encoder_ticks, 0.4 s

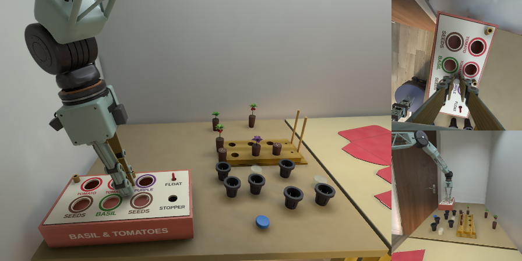R joints 33 61 71 -6 54 144, 795 -532 105, -14 -1 -99, 11 -99 0, 19. Torso joints 221. Base. Camera 606 -108 487, 1 -88 -48, -100 1 -4
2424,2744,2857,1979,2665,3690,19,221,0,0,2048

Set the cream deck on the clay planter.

2421,2745,2855,1973,2668,3697,33,221,0,0,2048
